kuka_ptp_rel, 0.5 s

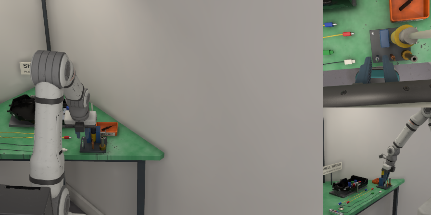R joints 4 18 127 5 22 -11, 515 -23 76, 24 2 -97, 6 -100 0, 20. Torso joints 412. Camera -994 -341 1409, 79 1 -62, 4 -100 3

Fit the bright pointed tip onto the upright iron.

PTP_REL {A1 -0.12, A2 4.24, A3 1.36, A4 1.44, A5 -5.58, A6 -1.42}
